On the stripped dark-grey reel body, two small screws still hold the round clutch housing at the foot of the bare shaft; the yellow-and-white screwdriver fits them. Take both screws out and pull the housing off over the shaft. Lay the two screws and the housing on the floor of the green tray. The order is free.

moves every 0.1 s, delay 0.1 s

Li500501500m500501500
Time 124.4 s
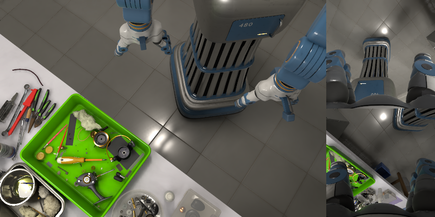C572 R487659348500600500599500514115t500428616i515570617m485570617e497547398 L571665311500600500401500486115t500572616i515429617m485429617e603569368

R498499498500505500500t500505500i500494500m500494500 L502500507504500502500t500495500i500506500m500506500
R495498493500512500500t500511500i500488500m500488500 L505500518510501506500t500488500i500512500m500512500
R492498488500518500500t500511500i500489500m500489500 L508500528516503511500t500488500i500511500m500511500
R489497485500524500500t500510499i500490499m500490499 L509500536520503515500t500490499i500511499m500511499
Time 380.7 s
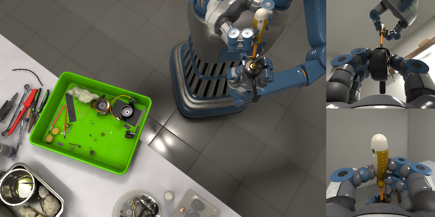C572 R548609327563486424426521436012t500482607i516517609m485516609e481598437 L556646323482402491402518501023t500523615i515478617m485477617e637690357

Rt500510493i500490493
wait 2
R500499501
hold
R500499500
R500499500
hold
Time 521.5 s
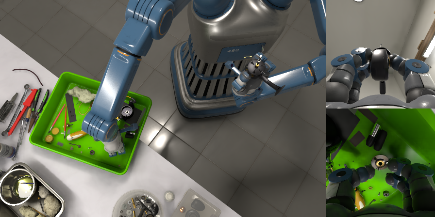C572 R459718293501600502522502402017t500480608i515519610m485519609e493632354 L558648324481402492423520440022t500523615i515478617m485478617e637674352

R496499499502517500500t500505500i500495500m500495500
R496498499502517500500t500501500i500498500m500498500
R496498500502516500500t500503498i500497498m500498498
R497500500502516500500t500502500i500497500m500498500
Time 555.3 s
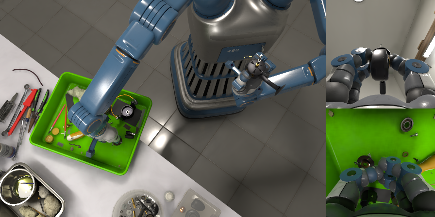C572 R452718296505600498406506534000t500493607i516506611m484506611e495634352 L558648324481402492423520440022t500523615i515478617m485478617e637674352

R499504501
R500503501
R501502500
R501502500
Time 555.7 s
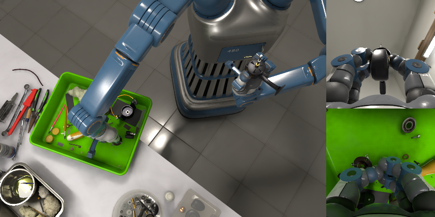C572 R451720297506600499405506532000t500493607i516506611m484506611e494636352 L558648324481402492423520440022t500523615i515478617m485478617e637674352

R500501500
hold
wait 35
R500498501
R500496500
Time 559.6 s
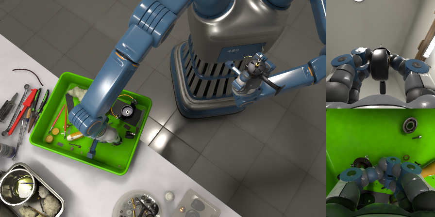C572 R451721297505600499406506532000t500493607i516506611m484506611e494636352 L558648324481402492423520440022t500523615i515478617m485478617e637674352

R500493500t500496501i499503500m501504500
R501491500500501500500t500491501i499509501m501510501
R503493500501507500500t500489501i499514499m501514499
R504496500501513501500t500488500i500512499
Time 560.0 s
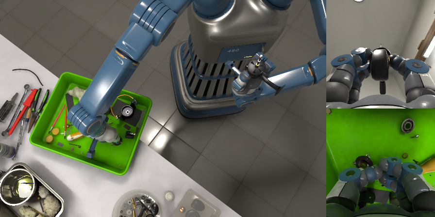C572 R452718296505600499406506533000t500490608i515508611m485509611e495635352 L558648324481402492423520440022t500523615i515478617m485478617e637674352

R505499499501516502500m500508499
R505499498501516502500
R505499499502516501500
R506499499501516501500
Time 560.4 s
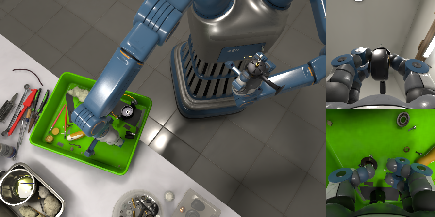C572 R454717296503600499415503553018t500479608i515519609m485519609e498633351 L558648324481402492423520440022t500523615i515478617m485478617e637674352

R506500499501516502500i500501500
R505499499501516502500
R505501499502516502500
R505502498501516502500
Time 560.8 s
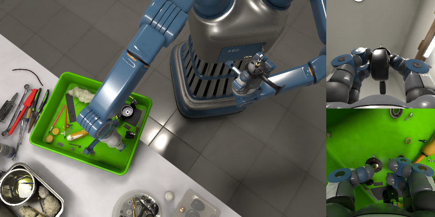C572 R456717295501600501431500572020t500478608i515520610m485520609e501633350 L558648324481402492423520440022t500523615i515478617m485478617e637674352

R505502498501513501500
R504503500501510501500
R502502500501508501500
R502501500500505500500
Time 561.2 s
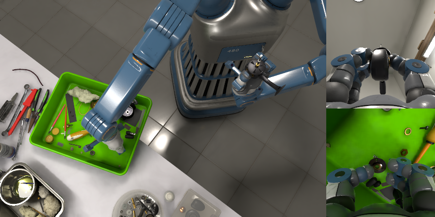C572 R458719295499600503447497585020t500478608i515520610m485520609e504634348 L558648324481402492423520440022t500523615i515478617m485478617e637674352

R501500500500502500500
hold
hold
R500502500
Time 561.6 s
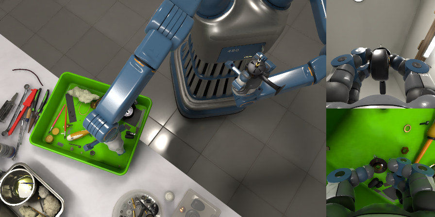C572 R459719294499600503451497587020t500478608i515520610m485520609e504634348 L558648324481402492423520440022t500523615i515478617m485478617e637674352

R500504500
R500504501
R500502501
R500501501
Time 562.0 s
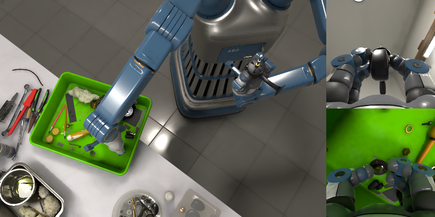C572 R459720294499600503451497587020t500478608i515520610m485520609e504635347 L558648324481402492423520440022t500523615i515478617m485478617e637674352

R499501502
R498500503
R498499504
R498500504
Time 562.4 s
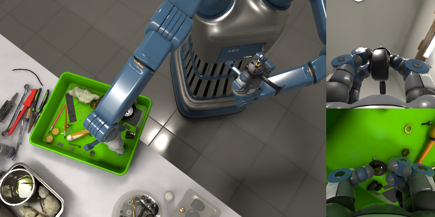C572 R458721295499600503451497587020t500478608i515520610m485520609e504635348 L558648324481402492423520440022t500523615i515478617m485478617e637674352

R498500504
R498500504
hold
R500499501
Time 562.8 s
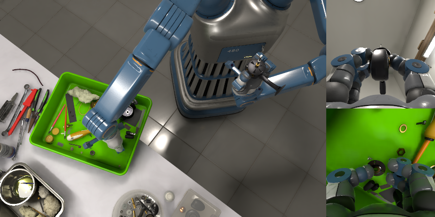C572 R457721296499600503451497587020t500478608i515520610m485520609e504634348 L558648324481402492423520440022t500523615i515478617m485478617e637674352

R500497500
R500495499
R501493499
R501491499
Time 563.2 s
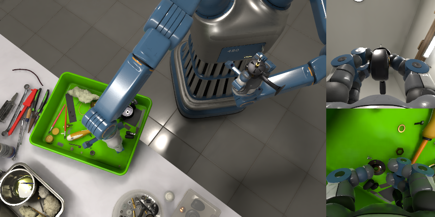C572 R457720296499600503451497587020t500478608i515520610m485520609e504633348 L558648324481402492423520440022t500523615i515478617m485478617e637674352

R501491499
hold
R500498500
hold
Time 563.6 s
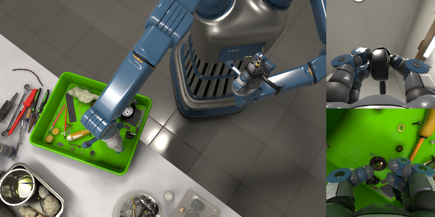C572 R458717296499600503451497587020t500478608i515520610m485520609e504632349 L558648324481402492423520440022t500523615i515478617m485478617e637674352

hold
R500492501
R500484501
R501475501
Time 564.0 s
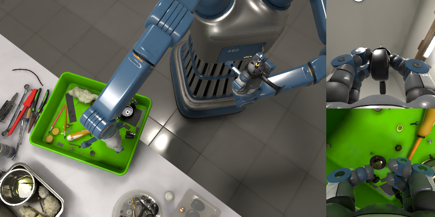C572 R458714296499600503451497587020t500478608i515520610m485520609e504631349 L558648324481402492423520440022t500523615i515478617m485478617e637674352

R502469501
R507465505
R512464509
R513468509
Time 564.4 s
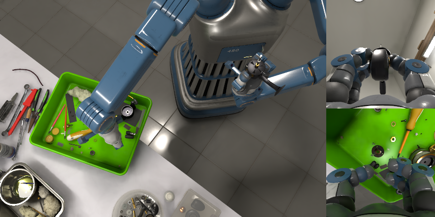C572 R460701297499600503451497587020t500478608i515520610m485520609e506623352 L558648324481402492423520440022t500523615i515478617m485478617e637674352

R511476508
R508484506
R505489504
hold
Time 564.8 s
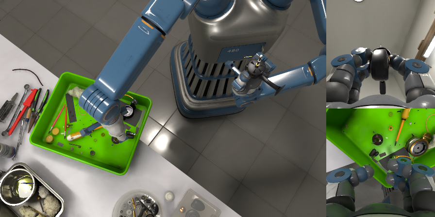C572 R464691300499600503451497587020t500478608i515520610m485520609e510614356 L558648324481402492423520440022t500523615i515478617m485478617e637674352

R501499501
hold
hold
hold
Rt500494505i500506504m500506504
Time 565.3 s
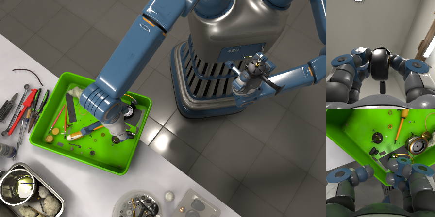C572 R465690301499600503451497587020t500478608i515520610m485520609e511613357 L558648324481402492423520440022t500523615i515478617m485478617e637674352

Rt500479512i500522511m500522511
Rt500462510i500535510m500535510
Rt500457503i500541504m500541504
hold
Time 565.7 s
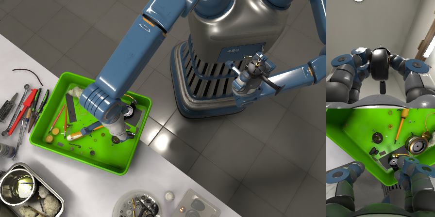C572 R465690301499600503451497587069t500453620i515544621m485544621e511613357 L558648324481402492423520440022t500523615i515478617m485478617e637674352

hold
Rt500493497i500510497m500510497
hold
Rt500500499i500500499m500500499
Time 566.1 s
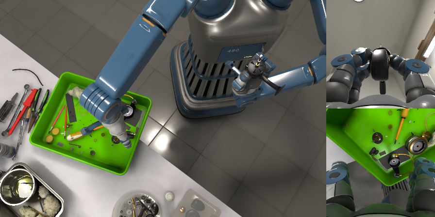C572 R465690301499600503451497587115t500429616i515568618m485568618e511613357 L558648324481402492423520440022t500523615i515478617m485478617e637674352

R499501499t500508500i500493499m500492499
R498502497499500500500t500512500i500489500m500489500
R497503496t500511499i500490499m500490499
R498504496499500500500t500510499i500490499m500490499
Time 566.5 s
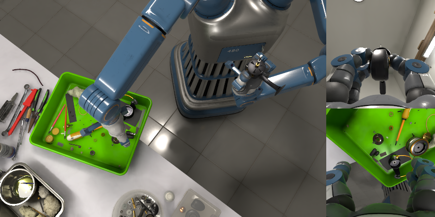C572 R464691300499600502451497587100t500438617i515560618m485560618e510613357 L558648324481402492423520440022t500523615i515478617m485478617e637674352

R498504496t500511499i500490499m500489499
R498503496499500500500t500512500i500489500m500488500
R498503497t500512500i500488500m500487500
R498503497499500501500t500512500i500488500m500487500
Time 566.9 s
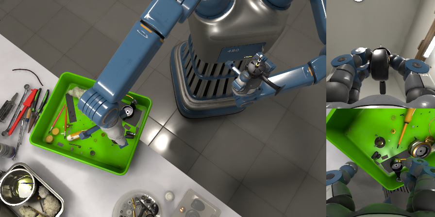C572 R463693298499600501451498587075t500450616i515549617m485548617e510616355 L558648324481402492423520440022t500523615i515478617m485478617e637674352

R498504496t500512500i500488500m500488500
R498504496499500500500t500512500i500488500m500488500
R498503496498500500500t500512500i500488500m500488500
R498503497t500512500i500488500m500488500
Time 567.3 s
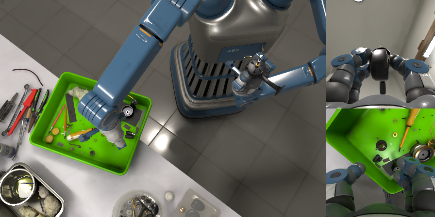C572 R462695296498600500451499587048t500464616i515535618m485534617e509618354 L558648324481402492423520440022t500523615i515478617m485478617e637674352

R498503497t500504500i500497500m500498500
R497503496499500500500t500506498i500495498m500495498
R498504496t500504500i500495500m500496500
R498503496499500500500t500503499i500497499m500497499 Li491514492m508512494
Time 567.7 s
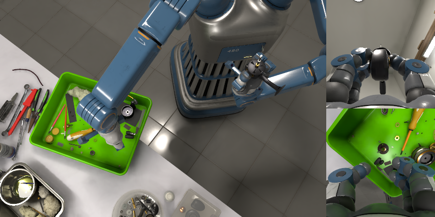C572 R461696294498600499451500587032t500472615i515528617m485527617e508619353 L558648324481402492423520440022t500523615i515478617m485478617e637674352

R498503496t500507497i500494498m500494498
R498503497499500500500t500501500i500497500m500498500
R498504497t500503500i500498500m500498500
R498504497499500500500t500498502i500501501m500501501
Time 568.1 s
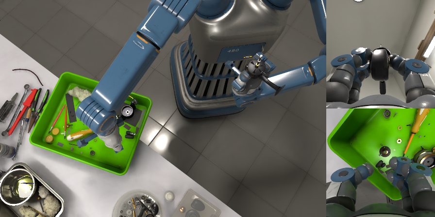C572 R460698292498600497451501587024t500477614i515523616m485523616e507622353 L558648324481402492423520440022t500523615i515478617m485478617e637674352

R498504496t500501500i500499500m500499500
R498503496498500501500t500505498i500496499m500496499
R498503496t500501500i500500501m500501500
R498503497499500500500t500498501m500501501
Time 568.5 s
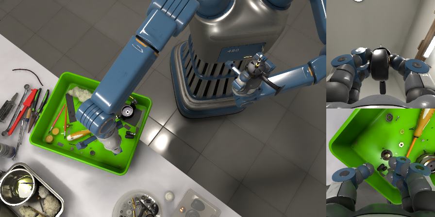C572 R459700290497600496451503587020t500479614i515522616m485521616e506624352 L558648324481402492423520440022t500523615i515478617m485478617e637674352

R497504497
R498504496499500500500
R499505498
R499508500
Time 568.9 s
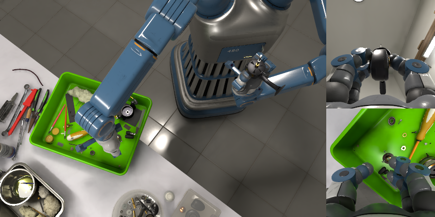C572 R459702289498600495451504587024t500476616i515523618m485523617e505626351 L558648324481402492423520440022t500523615i515478617m485478617e637674352

R500511501
R500513501
R500514500
R500515500
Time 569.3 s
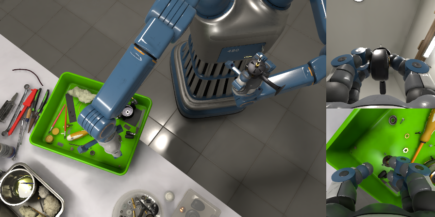C572 R458707289498600495451503587025t500476616i515523618m485523617e505628350 L558648324481402492423520440022t500523615i515478617m485478617e637674352

R500515500
R501514501
R500512501
R500510500
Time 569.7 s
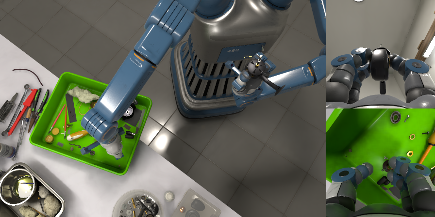C572 R459714289498600495451504587025t500476616i515523618m485523617e504631349 L558648324481402492423520440022t500523615i515478617m485478617e637674352

R500508500
R500505500
hold
R500500501
